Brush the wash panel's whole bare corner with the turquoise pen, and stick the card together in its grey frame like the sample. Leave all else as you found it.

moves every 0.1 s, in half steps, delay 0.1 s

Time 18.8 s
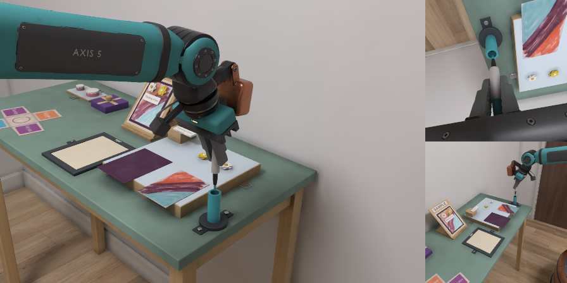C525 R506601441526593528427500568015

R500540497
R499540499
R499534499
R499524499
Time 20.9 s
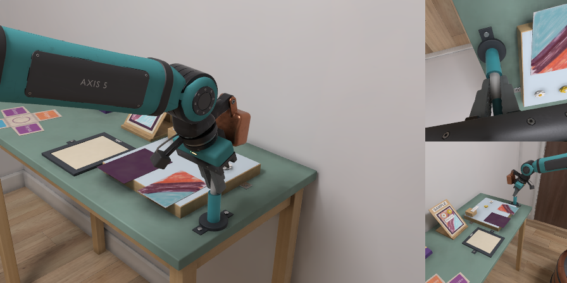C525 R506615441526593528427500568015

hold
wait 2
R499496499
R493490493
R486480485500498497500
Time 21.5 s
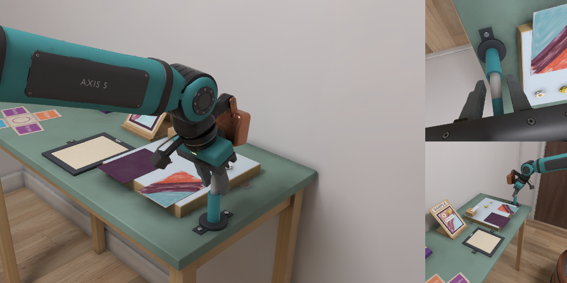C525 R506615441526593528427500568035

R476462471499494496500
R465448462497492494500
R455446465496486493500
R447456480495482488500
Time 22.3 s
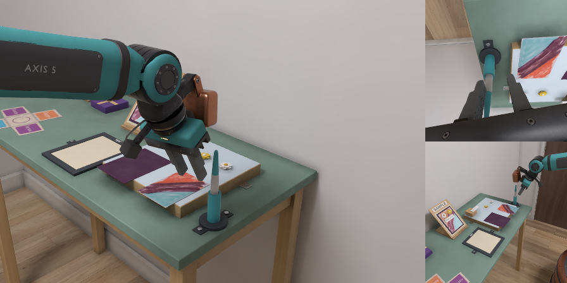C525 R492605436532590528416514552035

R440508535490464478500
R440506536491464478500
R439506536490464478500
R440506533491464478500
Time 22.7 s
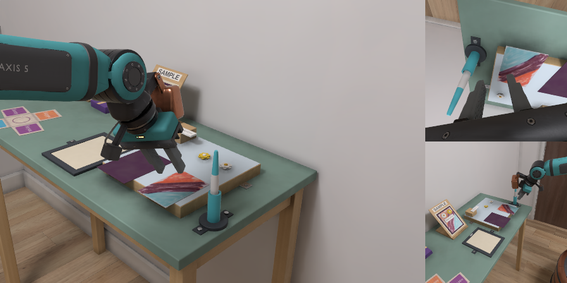C525 R483606442538588530410527534035

R440506536491464478500
R439506534490464478500
R439506534492464477500
R440504534491464477500
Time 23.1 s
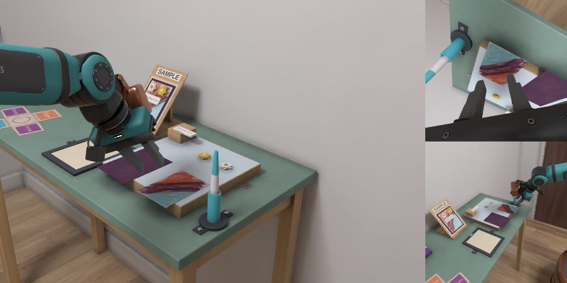C525 R472608448543584533410541512035

R440506534490464477500
R438506536490464478500
R438506536491464477500
R439504537491464479500
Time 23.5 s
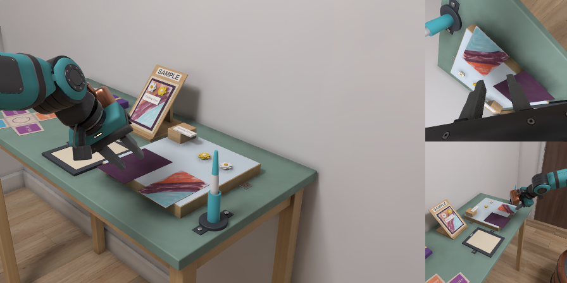C525 R461609455547580538417554489035

R438506535490464478500
R439506535491464479500
R443512535491464478500
R452518533492464479500
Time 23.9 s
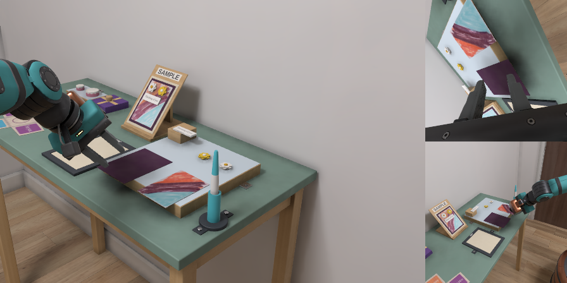C525 R449611462549575545431565466035

R466530529491468479500
R480536523492472483500
R493534515494480488500
R500526508498486493500
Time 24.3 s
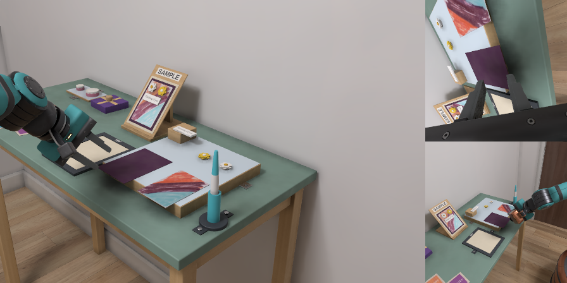C525 R444615467549572550446569452035

hold
hold
hold
R499498499500500500500
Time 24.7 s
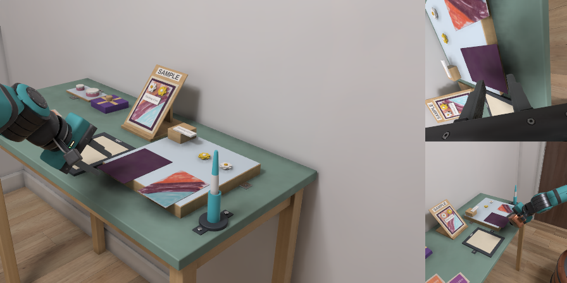C525 R444619468548571552452571448035

hold
R501502501
R508508506
R518522516
R527536526
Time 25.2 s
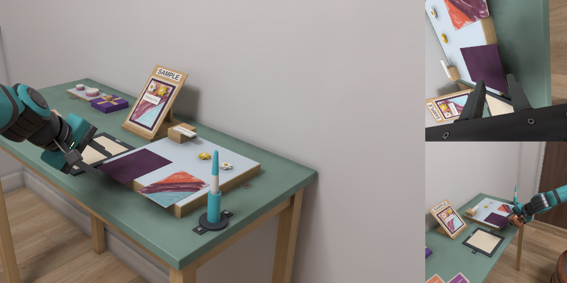C525 R444620469548571552452571448035

R531542531
R529534528
R521510519
R512480510
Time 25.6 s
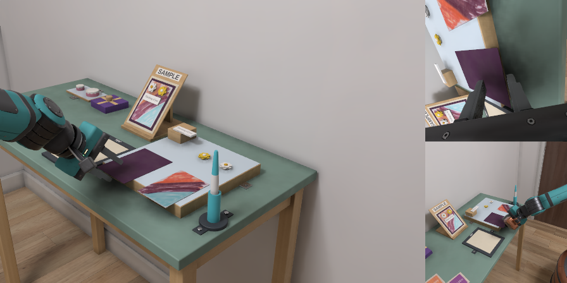C525 R449627474548571552451570448035

R506460503
R504456502
R503466500
hold
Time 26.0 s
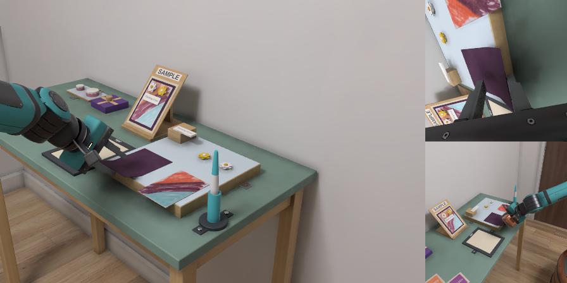C525 R451622476548571552451570448035

hold
hold
R500496497500500500465
hold
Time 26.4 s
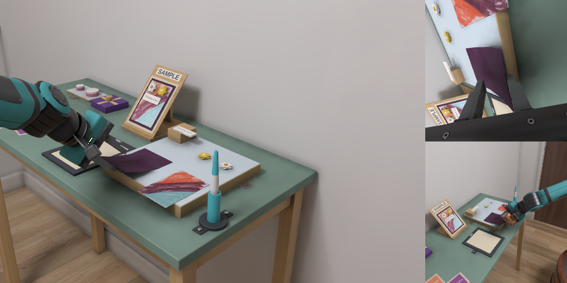C525 R451620476548571552452570448035

hold
hold
hold
hold
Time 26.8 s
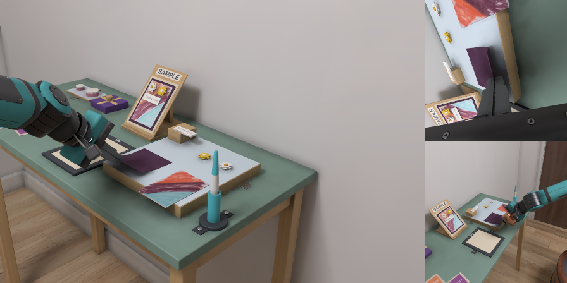C525 R451620476548571552452570448001

hold
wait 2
R500496497
hold
hold
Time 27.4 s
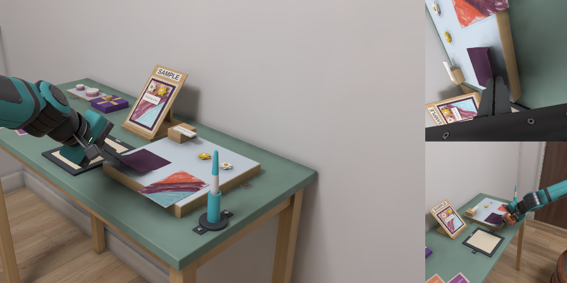C525 R451620476548571552452570448001

R501486499
R504472502
R508450506
R514432512
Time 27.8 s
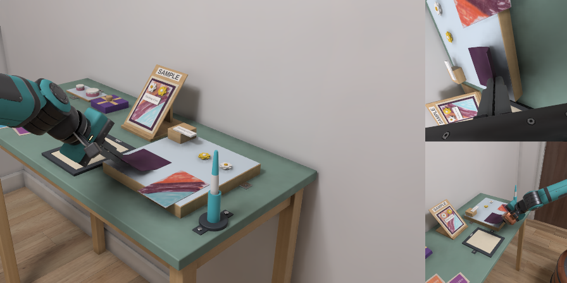C525 R451618476548571552452570448001

R516418518
R516410523
R502418531
R482436542
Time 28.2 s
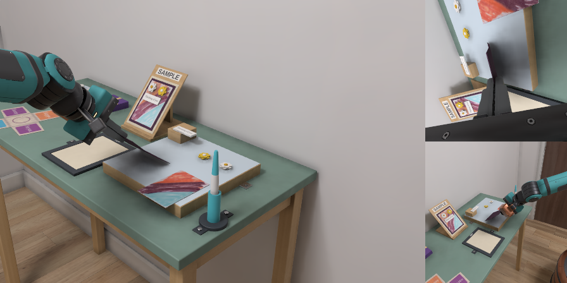C525 R454605479548571552451570448001

R454464556
R431486570
R417502578
R411506580501498499500
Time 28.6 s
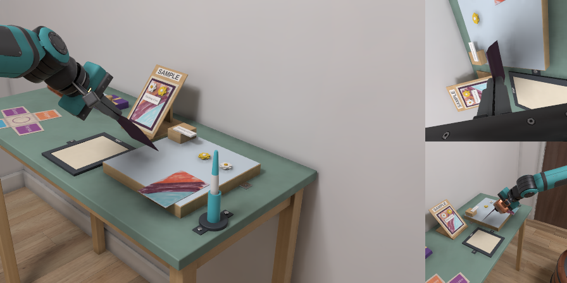C525 R448598488548571551451570448001

R417512575
R424516568
R434526558
R444530548
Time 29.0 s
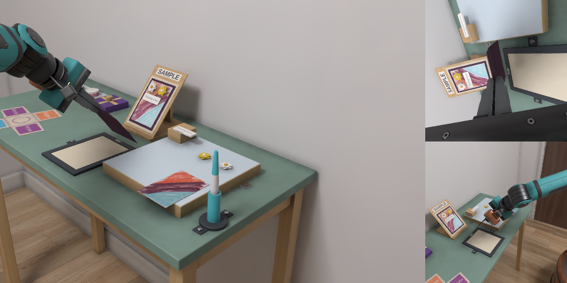C525 R433600502548571552452571448001

R457528536
R471518524
R482508513
hold
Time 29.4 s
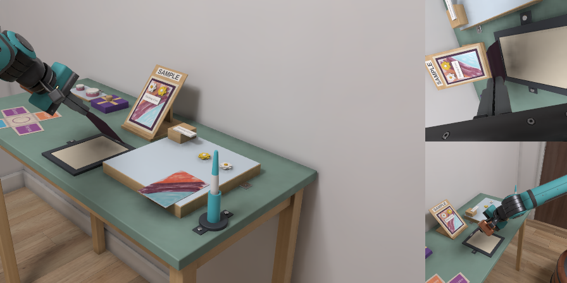C525 R425605510548571552452571448001

hold
hold
R500504492
R499514484
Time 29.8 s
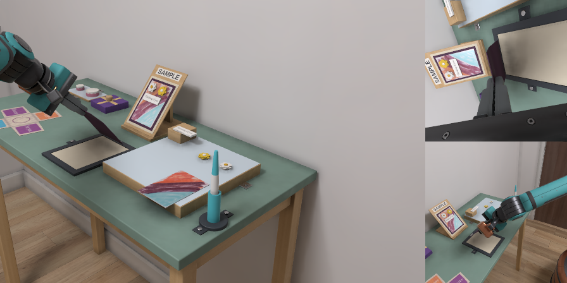C525 R424606511548571552452571448001

R493528474
R482538468
R475546466500502500500
R474548469
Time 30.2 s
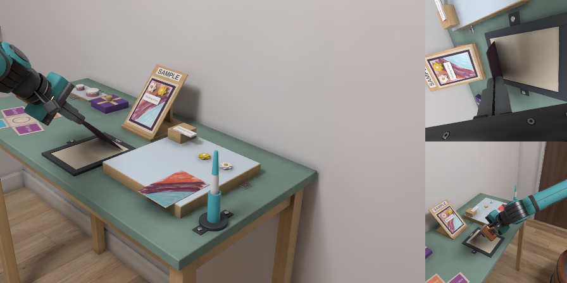C525 R422611507548571552452571448001

R481542477
R488532484
R495516491
hold
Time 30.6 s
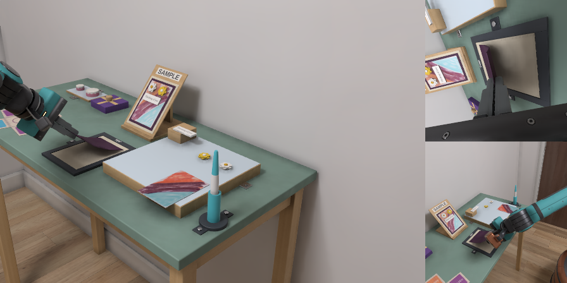C525 R419619503548571552452571448001

hold
hold
R503498503
R504502507
R503508506
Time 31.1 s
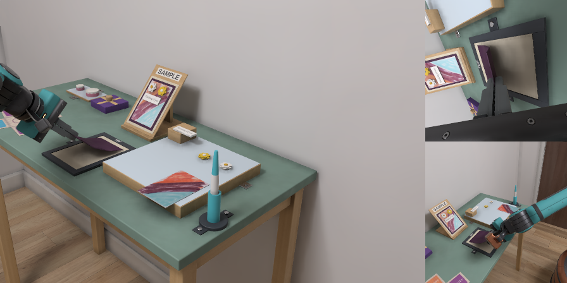C525 R419619503548571552452571448001

R499516499
R495522491
R493528490
R495528491
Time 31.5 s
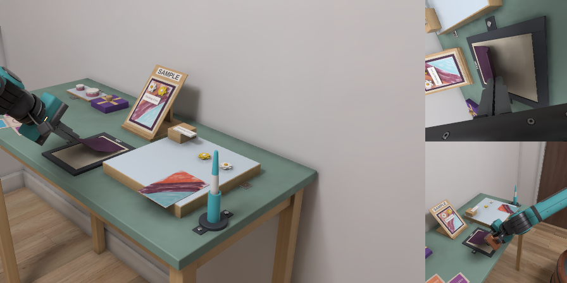C525 R419622504548571552452571448001

R495524491
R496514493
hold
hold
